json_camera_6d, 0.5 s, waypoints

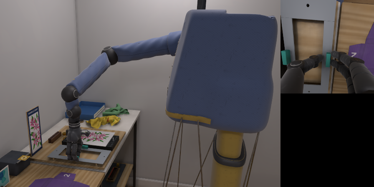R -357 349 1392, -3 96 27, -19 26 -95, 21, tips 0 -24 177, 15 20 178, -15 19 178. Base. Camera 778, 2 -96 -27
{"arm": {"position": [-0.357, 0.349, 1.392], "rotation": [0.982, 0.074, -0.175, -0.189, 0.258, -0.948], "gripper": 0.021, "thumb": [0.000, -0.024, 0.177], "index": [0.015, 0.020, 0.178], "middle": [-0.015, 0.019, 0.178]}, "base": [0.000, 0.000, 0.000]}

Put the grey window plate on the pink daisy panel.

{"arm": {"position": [-0.357, 0.349, 1.392], "rotation": [0.982, 0.074, -0.175, -0.189, 0.257, -0.948], "gripper": 0.016, "thumb": [0.000, -0.026, 0.177], "index": [0.015, 0.013, 0.178], "middle": [-0.015, 0.014, 0.178]}, "base": [0.000, 0.000, 0.000]}
